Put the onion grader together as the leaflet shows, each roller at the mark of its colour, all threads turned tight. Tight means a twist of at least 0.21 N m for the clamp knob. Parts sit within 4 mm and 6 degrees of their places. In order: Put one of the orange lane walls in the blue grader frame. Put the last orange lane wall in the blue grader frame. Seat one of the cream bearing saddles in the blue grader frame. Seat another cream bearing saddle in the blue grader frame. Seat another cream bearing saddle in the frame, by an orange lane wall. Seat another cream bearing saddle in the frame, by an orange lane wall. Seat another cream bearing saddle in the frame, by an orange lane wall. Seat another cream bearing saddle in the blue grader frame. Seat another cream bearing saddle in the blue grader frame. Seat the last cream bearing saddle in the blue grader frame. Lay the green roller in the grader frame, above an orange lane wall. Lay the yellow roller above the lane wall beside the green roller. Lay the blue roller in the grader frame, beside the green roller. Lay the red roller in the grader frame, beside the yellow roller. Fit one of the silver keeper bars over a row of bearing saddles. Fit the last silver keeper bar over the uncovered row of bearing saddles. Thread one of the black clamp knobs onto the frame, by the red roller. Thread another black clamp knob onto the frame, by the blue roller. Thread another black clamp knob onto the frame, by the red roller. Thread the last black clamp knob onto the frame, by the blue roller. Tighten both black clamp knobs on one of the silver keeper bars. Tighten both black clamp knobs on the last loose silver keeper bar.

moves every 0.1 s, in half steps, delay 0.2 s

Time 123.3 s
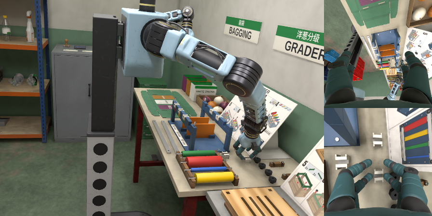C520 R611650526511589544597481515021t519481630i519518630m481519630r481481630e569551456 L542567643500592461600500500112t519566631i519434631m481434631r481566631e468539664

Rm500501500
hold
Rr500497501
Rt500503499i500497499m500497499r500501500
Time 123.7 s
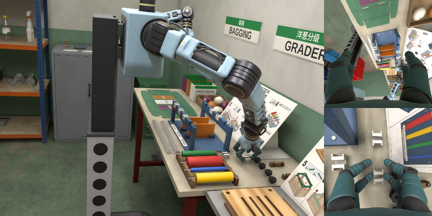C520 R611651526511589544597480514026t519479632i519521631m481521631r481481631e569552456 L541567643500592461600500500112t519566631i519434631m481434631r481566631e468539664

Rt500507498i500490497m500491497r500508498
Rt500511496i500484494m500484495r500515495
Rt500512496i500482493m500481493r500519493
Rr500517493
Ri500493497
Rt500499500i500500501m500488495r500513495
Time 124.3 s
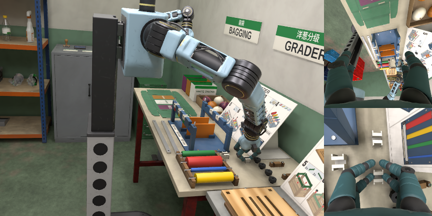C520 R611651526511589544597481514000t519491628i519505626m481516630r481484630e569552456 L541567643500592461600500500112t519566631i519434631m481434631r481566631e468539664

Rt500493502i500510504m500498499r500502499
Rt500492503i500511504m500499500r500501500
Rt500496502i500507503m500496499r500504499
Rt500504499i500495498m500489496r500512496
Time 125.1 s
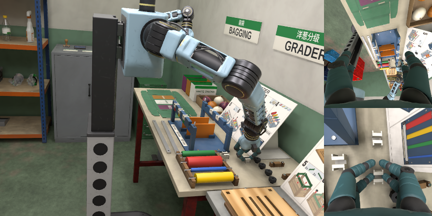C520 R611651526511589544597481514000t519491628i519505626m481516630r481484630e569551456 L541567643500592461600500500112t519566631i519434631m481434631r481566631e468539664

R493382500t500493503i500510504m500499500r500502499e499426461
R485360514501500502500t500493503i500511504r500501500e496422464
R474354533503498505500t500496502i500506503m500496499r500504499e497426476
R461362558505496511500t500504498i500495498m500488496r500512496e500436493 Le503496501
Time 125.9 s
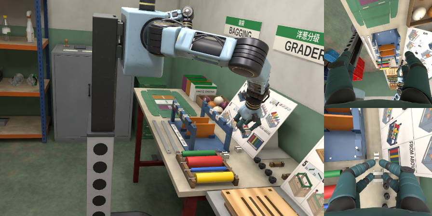C520 R603614538504588547598487516000t519491627i519505626m481515630r481484630e569532450 L542567643500592461600500500112t519566631i519434631m481434631r481566631e468539664

R442496587509492518500t500492503i500510504m500499500r500502499e522516557
R457524563506494513500i500510504m500499500
R472540537t500496502i500506503m500497499r500504499
R485540517503498505500t500504499i500495498m500490496r500511496
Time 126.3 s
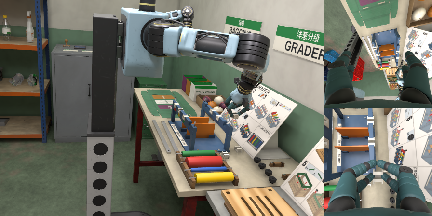C520 R594610552494587549598496520005t519487629i519509628m481516630r481483630e573533460 L542567643500592461600500500112t519566631i519434631m481434631r481566631e468540664

R492530505t500509496i500488494m500484493r500517493
R496518500i500488494m500484493
Rt500504498i500494497m500485494
Rt500498501i500501501m500490496r500511496
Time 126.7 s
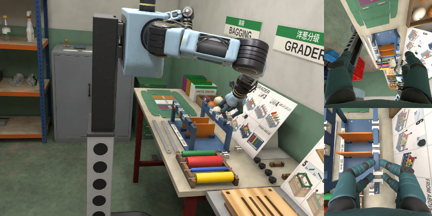C520 R591616556490586551598499521000t519491628i519505626m481515630r481484630e574536462 L542567643500592461600500500112t519566631i519434631m481434631r481566631e468540664

Rt500492503i500511504m500499500r500501500
hold
Rt500498500i500503501m500493497r500507497
Rt500506498i500491497m500486495r500515494
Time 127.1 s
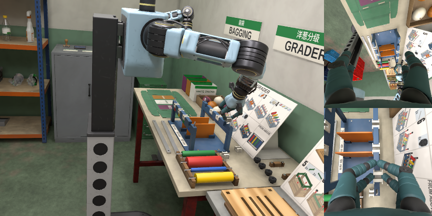C520 R591617556490586551598498521006t519487629i519509628m481516630r481483630e574537462 L541567643500592461600500500112t519566631i519434631m481434631r481566631e468540664

Rt500508497i500487495m500484493r500517493
Ri500490496
R499498498498500501500i500496498m500485494
R502500499498500508500t500498501i500503501m500491497r500510496
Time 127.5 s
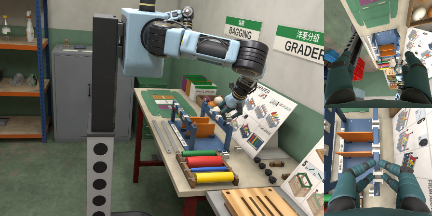C520 R591617556490586551598498521000t519491627i519504626m481515630r481484630e574537462 L542567643500592461600500500112t519566631i519434631m481434631r481566631e468540664

R502500499495498515500t500493503i500511504m500499500r500501500
R503502498496498519500
R502500499496496519500t500499500i500501500m500492497r500508497
Rt500507497i500490496m500485494r500516494
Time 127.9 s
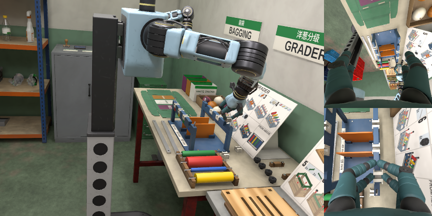C520 R592617556486586549598504522006t519487629i519509628m481516630r481484630e574538464 L541567643500592461600500500112t519566631i519434631m481434631r481566631e468540664

Rt500508497i500488495m500484494r500517493
Rm500484494
Rt500502499i500497498m500485494r500515493
Rt500498501i500503502m500491497r500509497
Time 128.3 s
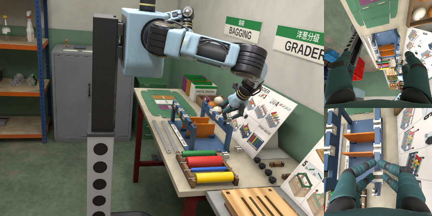C520 R592617556479585548597511523000t519491628i519504626m481515630r481485630e574540465 L542567643500592461600500500112t519566631i519434631m481434631r481566631e468540664

Rt500492503i500511504m500499500r500501500
Rt500493502r500501499
Rt500499500i500502500m500493497r500508497
Rt500506497i500492496m500487494r500514494
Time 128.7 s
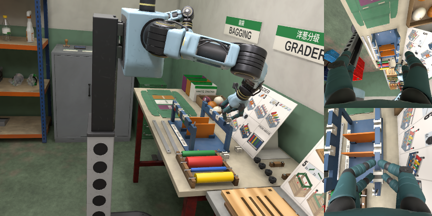C520 R592617556479585548597511523010t519485630i519511629m481516630r481483631e574540465 L542567643500592461600500500112t519566631i519434631m481434631r481566631e468540664

R498502497501500502500t500508497i500488495m500484493r500516493
R500506496r500516493
R500508496i500495498
R500506496501502502500t500498501i500503502m500492497r500509497
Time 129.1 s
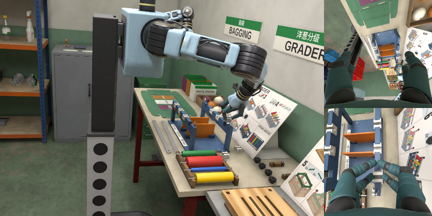C520 R592618556478585548597512523000t519491627i519504626m481515630r481484630e574541465 L541567643500592461600500500112t519566631i519434631m481434631r481566631e468540664

R498504497t500493503i500511504m500499500r500501500
R497502495498500501500t500493503m500499500
R495502496492500498500t500498501i500503501m500494498r500506498
R496502500483498496500t500506498i500492497m500487495r500514495
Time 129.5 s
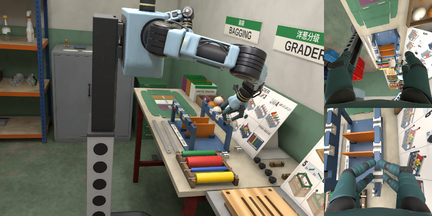C520 R592619556478585548597512523009t519486630i519511629m481516630r481483630e574541465 L542567643500592461600500500112t519566631i519434631m481434631r481566631e468540664

R494502502483498492500t500509496i500488494m500484493r500517493
R492502503488498489500i500490495e507476522
R492504498495500482500t500502499i500496498m500486494r500515494e503476505
R491506496503500475500t500496501i500504502m500493497r500508497
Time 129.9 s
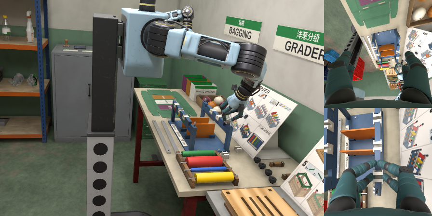C520 R591620556480589541597511523000t519491627i519504625m481515630r481485630e575538469 L542567643500592461600500500112t519566631i519434631m481434631r481566631e468540664

R492504495505500478500t500492503i500511504m500499500r500501499
Rt500494502i500509503m500498499r500502499
Rt500501500i500499500m500491497r500509497
Rt500508497i500489495m500484493r500517493
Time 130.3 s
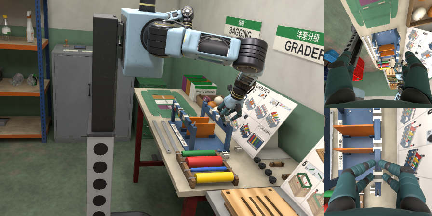C520 R590621556491590542597499522010t519485629i519511628m481516630r481483630e575535468 L541567643500592461600500500112t519566631i519434631m481434631r481566631e468540664

hold
hold
Rt500501500i500498500m500487495r500514495
Rt500494502i500508503m500497499r500504498
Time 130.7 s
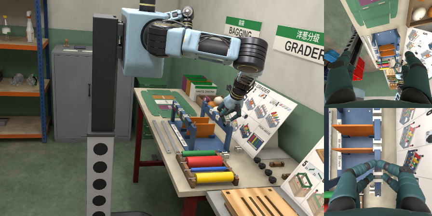C520 R590621556491590542597499523000t519491627i519504625m481515629r481485630e575535468 L542567643500592461600500500112t519566631i519434631m481434631r481566631e468540664

R497502499499500498500t500492503i500511504m500499500r500501500
R497510499t500494502i500508503m500498500r500502499
R497518499498500497500t500502500i500498500m500490497r500510497
R497522499496500498500t500509496i500488495m500483493r500517493
R497520499496500498500
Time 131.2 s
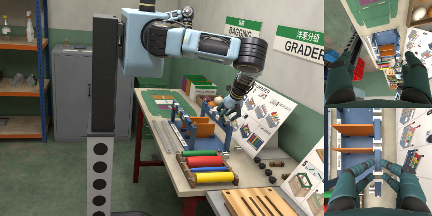C520 R590622556492591541597498523012t519484630i519513629m481517630r481484630e575536468 L542567643500592461600500500112t519566631i519434631m481434631r481566631e468540664

Re502498515
Rt500500501i500499500m500487495r500513495
Rt500493503i500508503m500497499r500503499
Rt500492503i500511504m500499500r500501500
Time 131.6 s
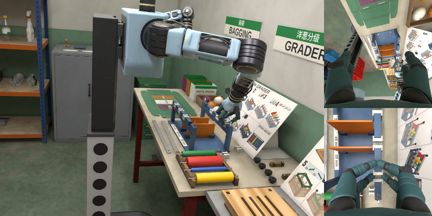C520 R590625556493592540597498523000t519491627i519504626m481515630r481485630e576536470 L542567643500592461600500500112t519566631i519434631m481434631r481566631e468539664

Rt500497501i500505502m500495498r500506498
Rt500504498i500495498m500488495r500513495
Rt500508497i500488495m500484494r500517493
Rr500516493
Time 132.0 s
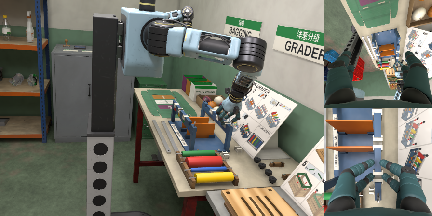C520 R590625556493592540597498523010t519485630i519512629m481516630r481484630e576535471 L541567643500592461600500500112t519566631i519434631m481434631r481566631e468539664

Rt500501500i500497499m500488496r500512496
Rt500493502i500509503m500498499r500502499
Rt500487503i500517505m500506501r500494501
Rt500488503i500518505m500508501r500492501
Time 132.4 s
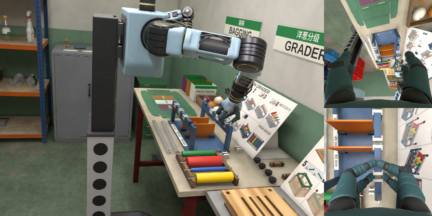C520 R590625556493592540597498523000t519490628i519504626m481515630r481484630e576535471 L542567643500592461600500500112t519566631i519434631m481434631r481566631e468539664

Rm500508501r500492501
Rm500505501r500495501
Rm500502500r500499500
Ri500501500
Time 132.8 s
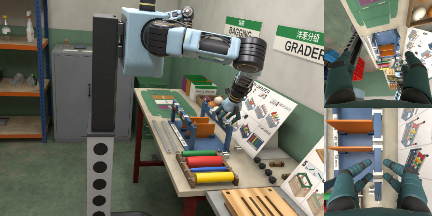C520 R590625556493592540597498523028t519478631i519522631m481523631r481477631e576535471 L542567643500592461600500500112t519566631i519434631m481434631r481566631e468539664

Rm500499500
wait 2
R498498497
R498486497
R498470497
R499450491503502501500
R500436481502502503500
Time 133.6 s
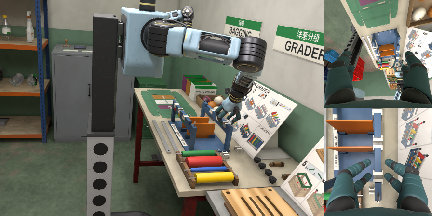C520 R590624556493592540597498523029t519477631i519523631m481523631r481477631e576534470 L542567643500592461600500500112t519566631i519434631m481434631r481566631e468539664

R503434460506502510500
R506444439510502515500
R510466420514504522500
R514494406514506526500
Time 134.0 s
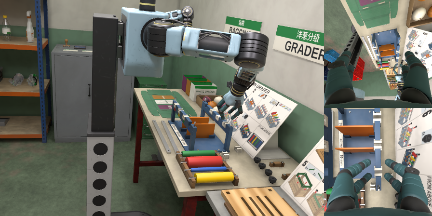C520 R591614553491590542598500521029t519477631i519523631m481523631r481477631e574531461 L541567643500592461600500500112t519566631i519434631m481434631r481566631e468539664

R513526409514506526500
R511552417513504525500e475544454
R508566438509504518500e483548477
R505570459506502513500e492542495
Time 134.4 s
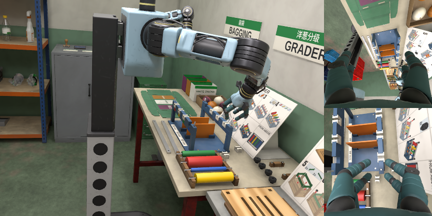C520 R592613538480585549598512519029t519477631i519523631m481523631r481477631e568537449 L541567643500592461600500500112t519566631i519434631m481434631r481566631e468540664

R502564477
R498560489
R500554496
R499552498
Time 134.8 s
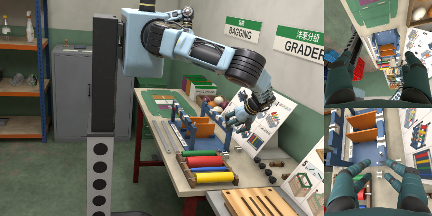C520 R593625532474581553597518519029t519477631i519523631m481523631r481477631e567544449 L542567643500592461600500500112t519566631i519434631m481434631r481566631e468540664

R499552498
R499550498
R496548498
R493546497
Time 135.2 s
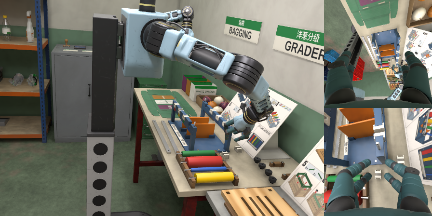C520 R594633532474581553597519518029t519477631i519523631m481523631r481477631e568549452 L542567643500592461600500500112t519566631i519434631m481434631r481566631e468540664

R491542496
R489538498
R489528498
hold
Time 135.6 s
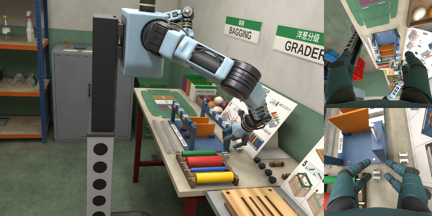C520 R593641532474581553597518518029t519477631i519523631m481523631r481477631e567553454 L542567643500592461600500500112t519566631i519434631m481434631r481566631e468540664

hold
hold
hold
R495514496t500502499i500497499m500498499r500502499
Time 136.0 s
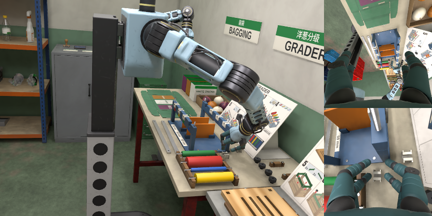C520 R592644532475581553597518518029t519477631i519523631m481523631r481477631e567554454 L542567643500592461600500500112t519566631i519434631m481434631r481566631e468540664

R492528495t500506499i500491498m500492498r500508498e499510510
R488536496t500502499i500496499m500497499r500503499
R488536496t500506499i500491498m500491498r500509498
R491524496t500498501i500503501m500503501r500498501
Ri500504501
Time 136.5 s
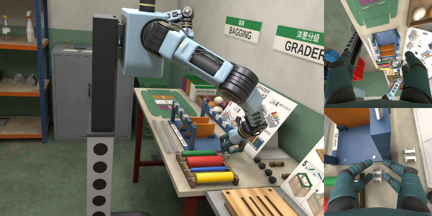C520 R590649531474581553597518518019t519481630i519517630m481518630r481482630e567557455 L542567643500592461600500500112t519566631i519434631m481434631r481566631e468540664

Rm500505502r500496502
hold
Rm500505502r500497501
Rr500499500
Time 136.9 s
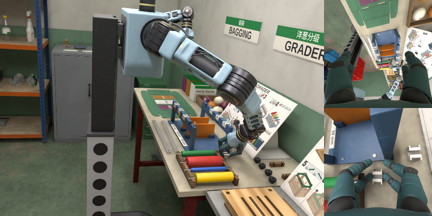C520 R590650531475581553597518518024t519479631i519520631m481519630r481480631e566557456 L541567643500592461600500500112t519566631i519434631m481434631r481566631e468540664

Rt500505500i500496500m500498501r500506500
Rm500497501r500506500
Ri500496500
Rt500501499i500498499m500498499r500503498
Rt500504498i500493497m500493497r500509496
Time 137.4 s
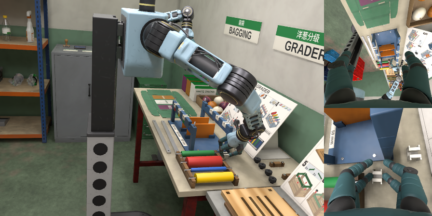C520 R590650531475581552597518518017t519484631i519517631m481517631r481482632e566557456 L542567643500592461600500500112t519566631i519434631m481434631r481566631e468540664

Rt500507497i500488495m500487495r500515494
Rt500509496i500486494m500484494r500517493
Rt500507497m500483494r500517493
Ri500494498m500484494
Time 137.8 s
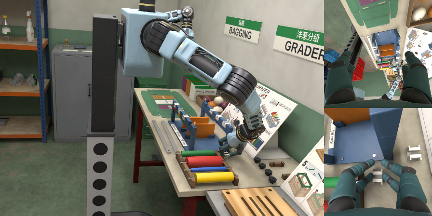C520 R590650531475581552597518518001t519490628i519507627m481516630r481484630e566557456 L541567643500592461600500500112t519566631i519434631m481434631r481566631e468540664

Rt500499501i500501501m500489496r500512496
R499496498t500493503i500510504m500498500r500502499
R503484498
R507470500t500498500i500503501m500493497r500508497
